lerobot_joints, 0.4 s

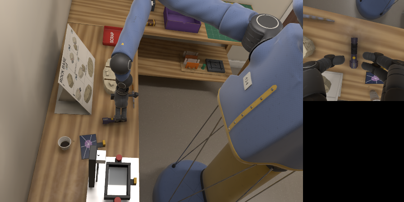R joints 81 45 -106 117 -73 -17 66, 606 -215 92, 1 0 -100, -9 100 0, 44, tips 0 -34 158, 15 32 160, -15 33 160. Torso joints 850. Base. Camera 721 578 1290, -20 -58 -79, -98 8 18
{"j1.pos": 81.1, "j2.pos": 44.6, "j3.pos": -105.8, "j4.pos": 117.4, "j5.pos": -73.1, "j6.pos": -16.8, "j7.pos": 66.4, "grip.pos": 29, "thumb_x.pos": 0.0, "thumb_y.pos": -33.9, "thumb_z.pos": 158.3, "index_x.pos": 15.2, "index_y.pos": 32.5, "index_z.pos": 159.8, "middle_x.pos": -15.2, "middle_y.pos": 32.6, "middle_z.pos": 159.9, "t1.pos": 849.8, "forward.pos": 0.0, "left.pos": 0.0, "turn_left.pos": 0.0}

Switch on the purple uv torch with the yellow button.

{"j1.pos": 81.3, "j2.pos": 44.1, "j3.pos": -106.7, "j4.pos": 116.8, "j5.pos": -72.4, "j6.pos": -16.4, "j7.pos": 65.1, "grip.pos": 29, "thumb_x.pos": 0.0, "thumb_y.pos": -33.8, "thumb_z.pos": 158.3, "index_x.pos": 15.2, "index_y.pos": 32.6, "index_z.pos": 159.7, "middle_x.pos": -15.2, "middle_y.pos": 32.7, "middle_z.pos": 159.8, "t1.pos": 850.5, "forward.pos": 0.0, "left.pos": 0.0, "turn_left.pos": 0.0}
